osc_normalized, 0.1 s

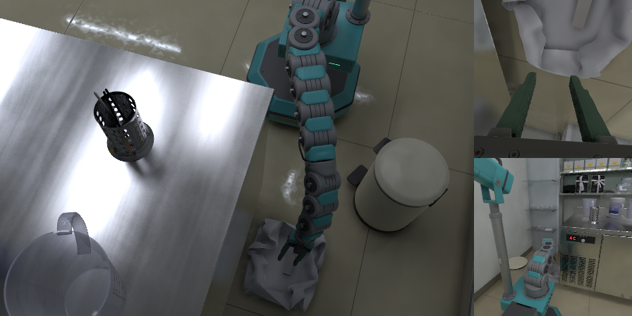R 831 125 215, 39 -19 -90, 0 98 -21, 46. Camera 1195 73 1848, -38 -13 -91, -28 96 -1

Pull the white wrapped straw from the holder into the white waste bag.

[0.012, -0.002, 0.150, 0.006, -0.002, 0.005, 0.61]
